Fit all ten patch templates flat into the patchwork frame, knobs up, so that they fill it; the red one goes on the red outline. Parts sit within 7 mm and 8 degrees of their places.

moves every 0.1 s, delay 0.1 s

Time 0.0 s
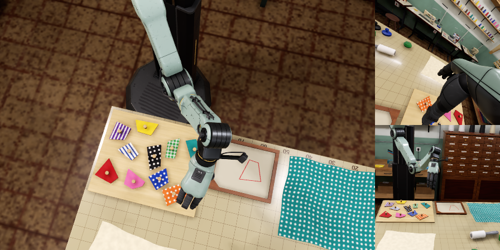C575 R515778274500600500456500410115t519487648i527625649m505626650r484626645e496775364

hold
Rm500498500
Ri497500500m500477498r500488501
Ri495500500m501448482r500451492
Ri493500499m502436455r502430465
Rm502454450r503441438
Rm502480465r504473445
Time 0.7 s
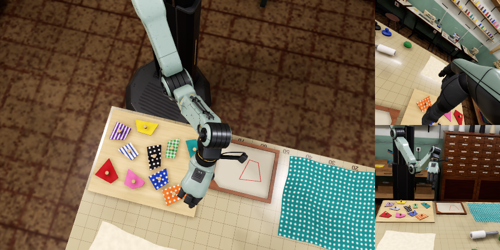C575 R515778274500600500455500410086t519487648i521622649m506562618r484562624e496775364

Rm501496486
Rm500498492r500500491
Ri500501500m500500494
R498502500t500503501i500497500
R495505499t500507501i500494500
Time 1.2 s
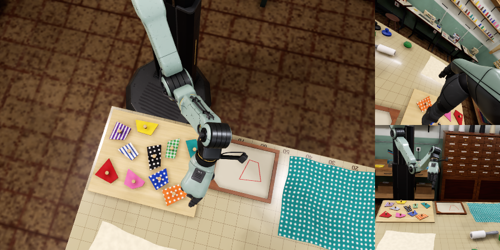C575 R515778274500600500456500410081t520487648i520621650m508552590r487548580e496775364

R489509498499501499500t500510501i500491500
R484513497498501498500t500511500i500490500
R479517497498502497500t500510500i500490500
R476519497498502497500t500510500i500490500
R474521498497502497500t500511500i500490500
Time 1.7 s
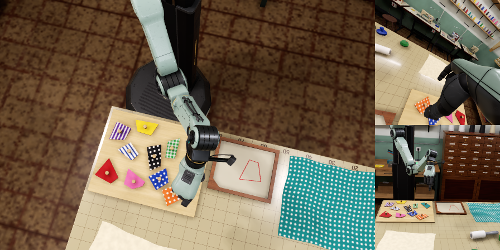C575 R506785273503600498453499412058t520502649i520606650m508553590r487548580e491779367

R475521499497502496500t500511500i500489500
R475520500497502496500t500511500i500489500
R475519500497503497500t500510500i500489500
R475518502497503497500t500510500i500490500
R475518503497502496500t500510500i500495500
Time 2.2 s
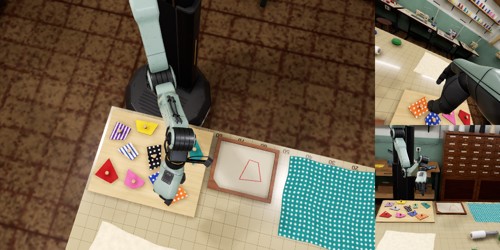C575 R493797272510599492450498414033t520519649i520589650m508553589r487548580e481787374

R476518504497502496500t500499500
R476517505497503496500t500507499i501490498m500500498r500500498
R477516506497503496500t500501500i500498500m500500501r499500500
R478515507497503496500t500505500m500500501r500500501
R478514507497504496500t500506499i500496499m500500501r500500501
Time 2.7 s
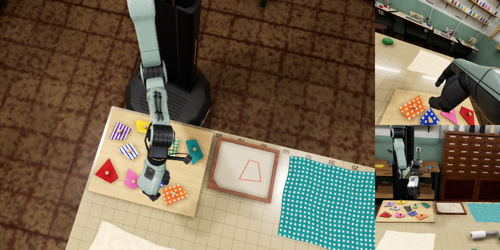C575 R480806275517598486445497416021t520526649i521581650m508552589r486548579e472794383

R478514508497504496500t501516496i502485496m500500496r500500497
R479514509497503497500t499500500i499502500m500501500r501500500
R480513510497503496500m500500501r500500501
R480512511497504496500t499492502
R480512511496504496500
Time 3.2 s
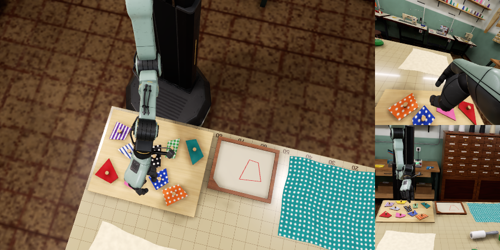C575 R468814280523595479440497420018t519530648i520582650m508553589r487548580e467799394

R481511511496504496500
R482510512497504496500
R482509513497504496500
R483509514496504495500
R483508514496504496500
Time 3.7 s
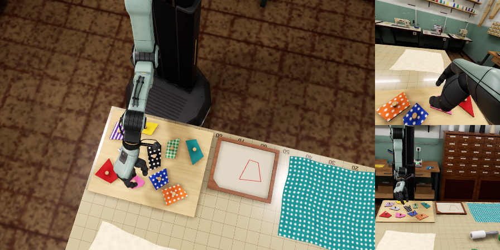C575 R458819286529591470433497425020t519529648i520583650m508553590r487548580e463803406

R484507514496504496500
R484507515496504496500
R485506515496504496500
R486505515496505495500
R486504516496505495500
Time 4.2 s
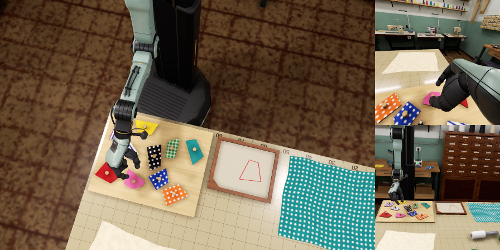C575 R449823294534585461428497431020t519529648i520583650m508553590r487548580e463805419

R486503516496505496500
R487503516496505496500
R488503516496505496500
R488502517496505496500
R488501517496505496500
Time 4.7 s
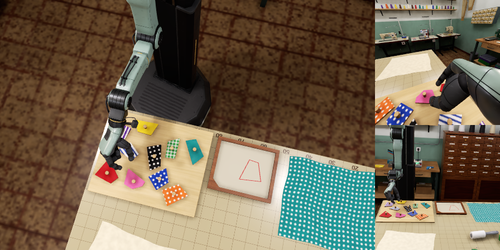C575 R442824303537579451421498439020t519529648i520583650m508553590r487548580e465806431

R488500517496505496500
R490500515496505496500
R492500513496505497500
R494500510497503498500
R496500507498502498500
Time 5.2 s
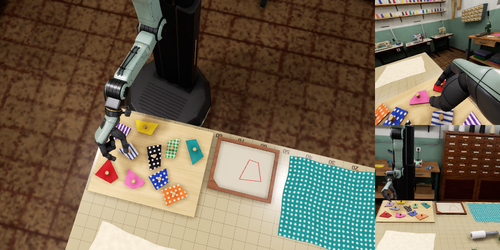C575 R437824311537572441416500446020t519529648i520583650m508553590r487548580e469805441

R498500504
hold
hold
R501500500500501500500t501501500
R504501498500502500500
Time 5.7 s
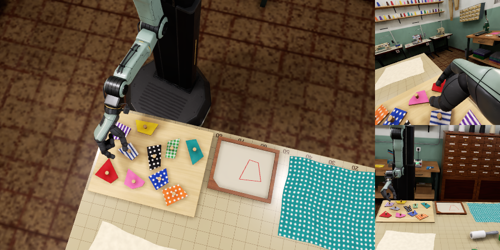C575 R436823312537571440415500447020t519529648i520583650m508553590r487548580e470805443

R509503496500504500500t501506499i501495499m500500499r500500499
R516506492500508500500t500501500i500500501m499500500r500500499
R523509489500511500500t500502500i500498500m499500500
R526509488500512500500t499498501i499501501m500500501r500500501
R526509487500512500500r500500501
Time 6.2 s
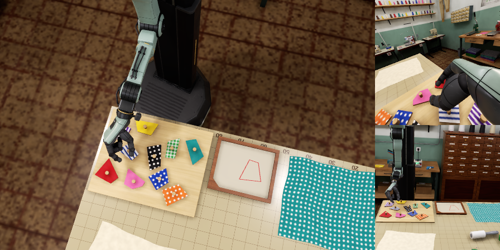C575 R444827308528571435408500460016t520532648i520582650m507552589r487548579e467805444

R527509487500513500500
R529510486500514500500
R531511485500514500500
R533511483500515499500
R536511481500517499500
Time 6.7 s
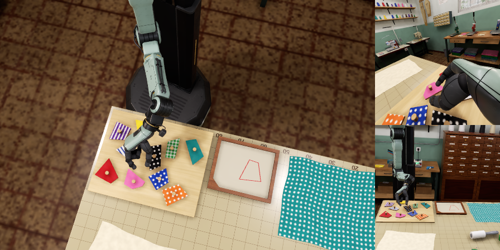C575 R459832300510570430401499486018t519530649i520583651m508552590r487548580e464806433

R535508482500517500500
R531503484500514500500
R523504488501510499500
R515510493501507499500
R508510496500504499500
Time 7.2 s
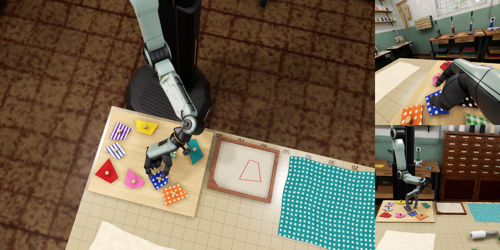C575 R475836291491570429401500513018t519530649i520583651m508552590r487548580e474803410

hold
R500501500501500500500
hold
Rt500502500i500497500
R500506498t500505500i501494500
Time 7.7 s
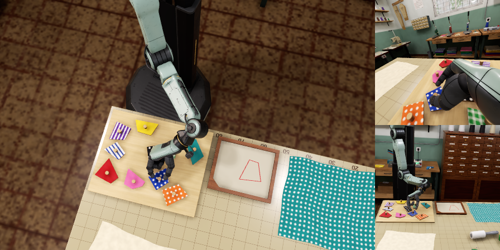C575 R476838291489570429401500515018t519530649i520583651m508552590r487548580e476802407

R499515495500499499500t500506500i501492500
R499517494t500506500i501492500
R500513497t500505500i501493500
R500507500t500505500i501493500
R500502501t500505500i501493500
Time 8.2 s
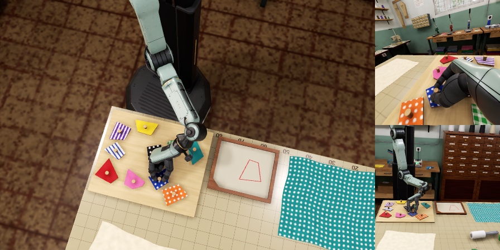C575 R476845289490570429401500515005t519538649i521572651m508552590r487548580e476802405

Rt500505500i501493500
R500500500t500503499i500495498m500500499r500500499
Rt501504498m500500497r500500497
Rm500500496r500500496
Rm500500496
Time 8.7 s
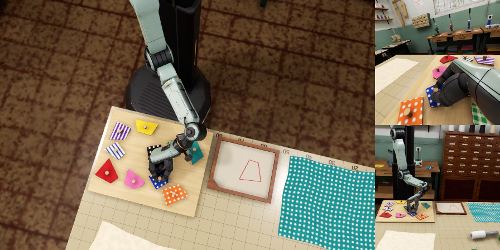C575 R476845289490570429401500514001t519540649i522568650m508553588r487549578e476802406

Rt500503499m500500497r500501498
hold
R500497500
R500491500
R502485501500499501500
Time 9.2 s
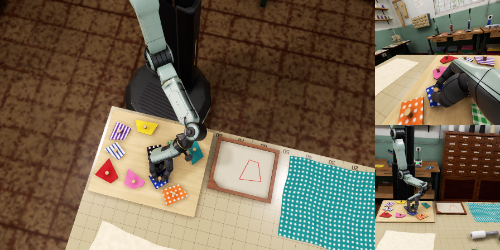C575 R476844289490570429401500514001t519540648i522568650m508553584r487549575e476802406

R505479501500497501500
R510478502500494500500
R516480504500490500500
R521487505500486500500
R524495506500484500500
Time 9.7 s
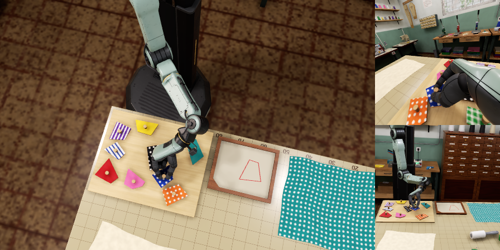C575 R482834290498570429400500502001t519540648i522568650m508553584r487549575e475803409

R526499506500483500500
R528500506500482500500
R528500506500482500500
R527500506499482499500
R527500506499482499500
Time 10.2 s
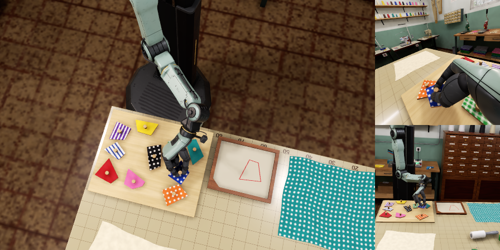C575 R499833293522571433405499469001t519540648i522568650m508553584r487549575e472805418

R527500506500482500500
R527500505500482500500
R528500505500482499500
R528500505500482499500
R528500505500482499500
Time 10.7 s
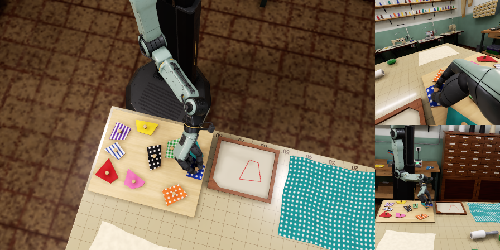C575 R515833297543571444421500439001t519540648i522568650m508553584r487549575e469806423

R528500505500482499500
R528500504500481500500
R528500504500481500500
R528500504500482499500
R528500504500482499500
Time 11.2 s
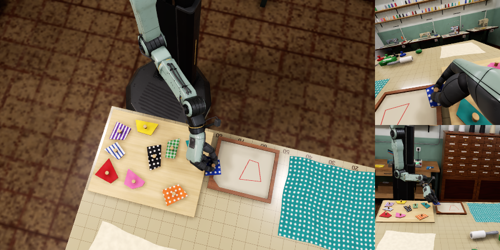C575 R532833300560571462447499415001t519540648i522568650m508553584r487549575e469806424

R528500504500482499500
R529500504501482500500
R529500503501482500500
R529500503500482499500
R529500504500482499500
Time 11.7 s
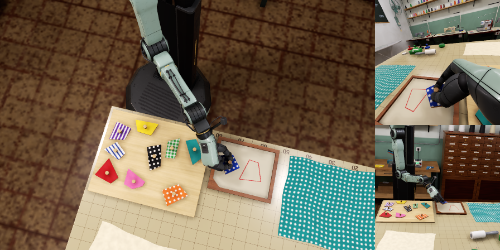C575 R549833303569571485479500402001t519540648i522568650m508553584r487549575e471805418

R529499504500482500500
R529500503501482500500
R530500503501482499500
R530500503501482499500
R530500504500482500500
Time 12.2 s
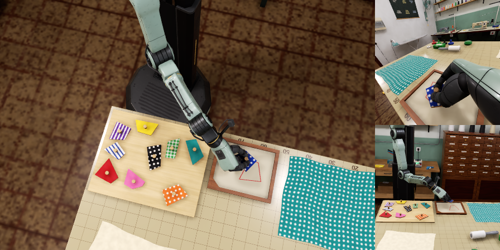C575 R566833306571570509513500401001t519540648i522568650m508553584r487549575e477803408

R530500504500482500500
R531500504501482500500
R531499504501482500500
R529503503500484500500
R525509502500486500500
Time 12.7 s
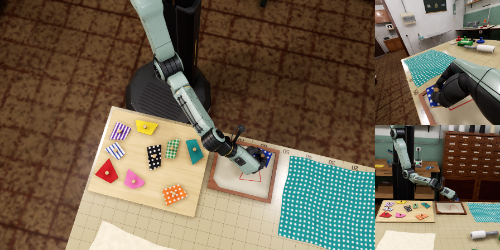C575 R583833310563570533546500411001t519540648i522568650m508553584r487549575e486796392

R518513503501489500500
R512514502501493500500
R506513501500496500500
R502509500
R500505500
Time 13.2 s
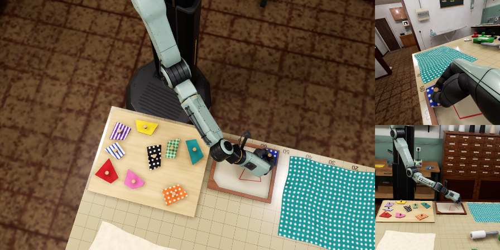C575 R590840311557570542559500419001t519540648i522568650m508553584r487549575e493789382

hold
hold
R499500500
R497504498500499500500
R495507496
R496506497500499500500
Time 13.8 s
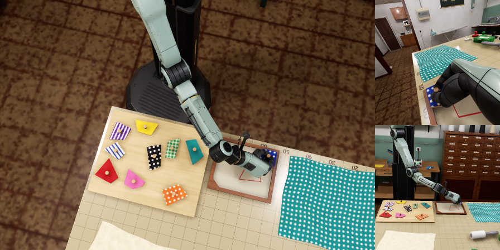C575 R590842310557570543560500420001t519540648i522568650m508553584r487549575e493789381

R498506499
R499506500t501503499m500500499r500500499
R500506501
R502504502
R504502502
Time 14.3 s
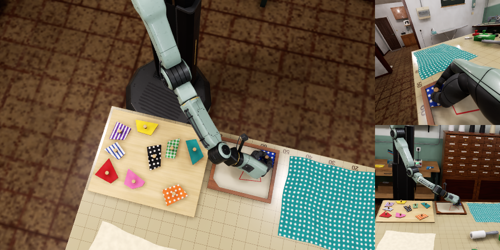C575 R589846310557570543560500420001t520540648i522568650m508553584r487549574e494788380

R503501501
R501502501
hold
hold
hold
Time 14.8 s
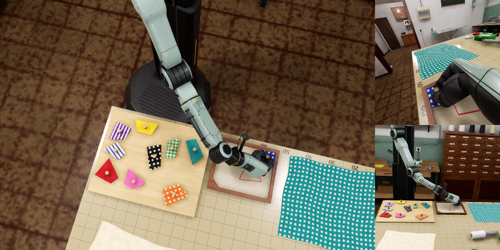C575 R590847311557570543560500420001t520541648i522568650m508553584r487549574e494787380

hold
R500499500t500501500i500499500
Rt499500500i500499500
Rt500499500i500501500
hold
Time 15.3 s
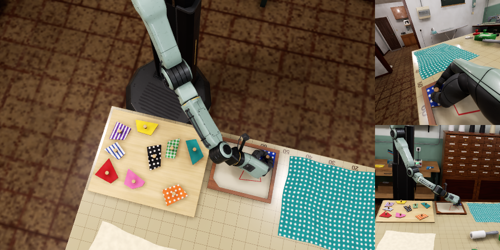C575 R590846311557570543560500420001t520540648i522568651m508553583r487549574e494787380

R500499500t500499500i500501500
R500498500t500498500i499502500
R500497500t500495500i499505500
R499495500t500491500i499511499m500500503r500499503
R499489500t500491500i499511499m500499504r500499504
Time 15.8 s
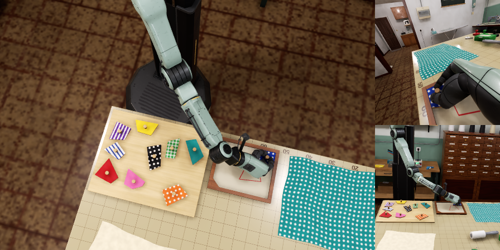C575 R590846311557570543560500420007t520536648i521572650m508553584r487549574e494787380

R499483501t500495500i499508500m500499504r500499504
R495481502500501500500m500500503
R488483504500502500500t500501500
R477486505500503500500r500500501
R467490508500504500500
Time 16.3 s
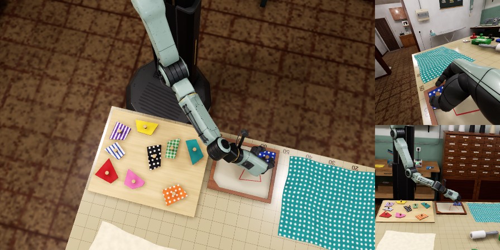C575 R586837312558571541558500419018t520530648i520582650m508552589r487548579e491791384

R458495511500505499500m500500501
R452499512500506500500
R450501513501506500500
R450501514501506500500
R450501513500506500500
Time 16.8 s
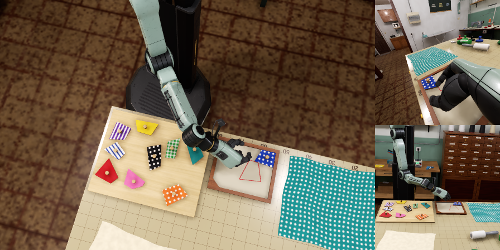C575 R561835318562571534548500412017t520530648i520582650m508552590r487548580e477801401

R450501513500506500500
R450501513501506500500
R450501513501506500500
R450501513500507500500
R450501513500507501500
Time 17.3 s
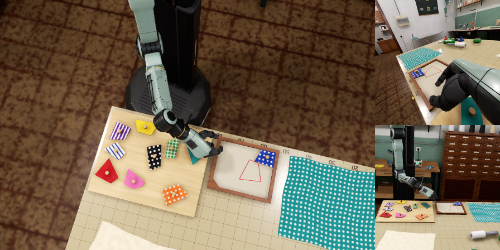C575 R533835325566571525536499407017t520530648i520582650m508552590r487548580e467805420

R450501513501506501500
R450501512501506500500
R450501512500506500500
R450501512500506501500
R450501513501506501500
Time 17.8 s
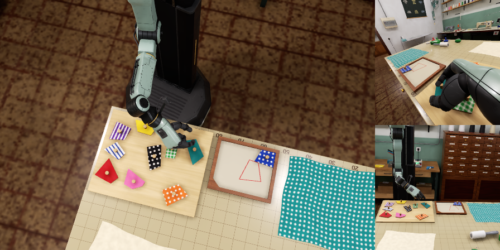C575 R505835332569571515522499403017t520530648i520582650m508552590r487548580e465806436

R449501513501507501500
R450501512500507500500
R450501512500506500500
R450501512501506501500
R451501512501506501500
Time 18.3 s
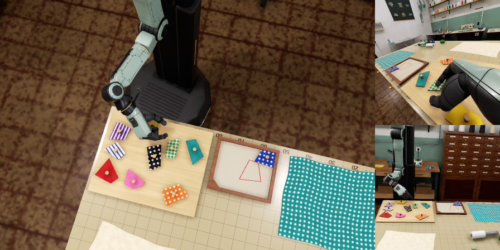C575 R477834339570571506509499400017t520530648i520582650m508552590r487548580e470805441

R456501511501505501500
R464502509501504501500
R474508506500503501500
R483513504500502501500
R491509502
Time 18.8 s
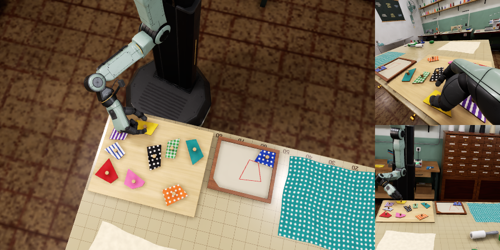C575 R458837344570572499499499400017t520530648i520582650m508552590r487548580e472805438

R497503500
hold
hold
R504508499i500498500
R507516499t500504500i501495500
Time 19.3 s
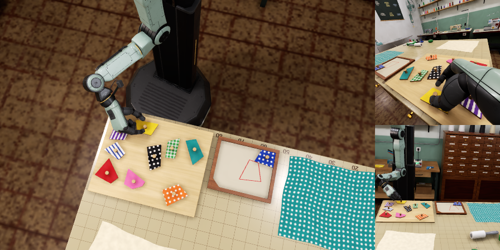C575 R456839344569572499499500400017t520530648i520582650m508552590r487548580e471805438

R506516500
R502511500i501495500
R500505500t500503500i500495500
R499502500t500503500i500495500
Ri500495500
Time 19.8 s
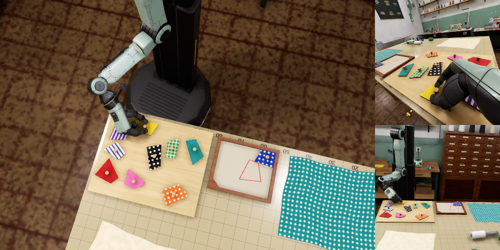C575 R458845344570572499499500400009t520535648i521574650m508552590r487548580e472805439

Rt500503500i501495500
Rt500503500i501495500
Rt500503500i501495500
Rt500501500i500498500
Rt500502500i500497499m500500499r500500499
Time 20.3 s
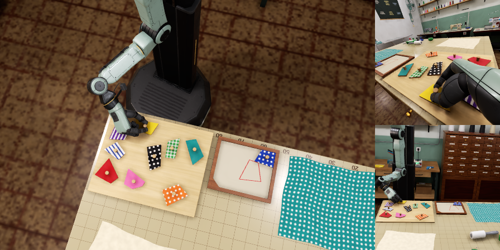C575 R458845344569572499499500400003t520538649i522568651m508552590r487548580e472805439

R500499500t500502499m500500497r500501497
R500494500t500504499i500496499m500500496r500500497
R501489499r500500497
R505483497m500500497r500500498
R511478494r500501498
